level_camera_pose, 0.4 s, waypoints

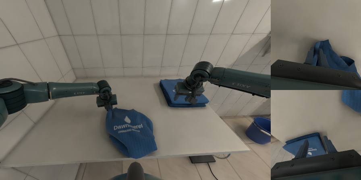R 251 353 402, 2 94 34, -100 0 7, 50. L -170 476 442, -6 97 23, 98 1 22, 16. Base. Head 0 36. Camera 1320, 0 59 81, 100 0 0
R563588350502594534400500507050 L458619361494597523598501522016 B500500500 E500500

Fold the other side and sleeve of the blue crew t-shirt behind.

L457619361494597523598501522009 E501500
